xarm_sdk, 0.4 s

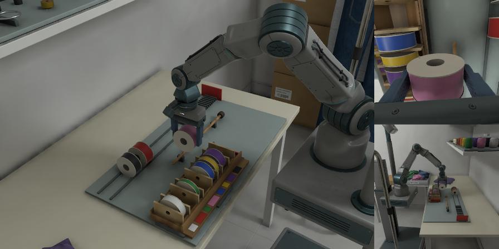R 476 213 151, 1 0 -100, 99 10 1, 79. Base. Camera -146 1001 897, 51 -65 -57, -79 -61 -2
arm.set_servo_cartesian([475.5, 212.6, 150.7, 179.7, -0.2, 95.9])
arm.set_gripper_position(609)
base.move(0.0, 0.0, 0.0)

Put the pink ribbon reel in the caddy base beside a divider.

arm.set_servo_cartesian([405.0, 278.8, 164.7, 179.7, -0.4, 95.9])
arm.set_gripper_position(539)
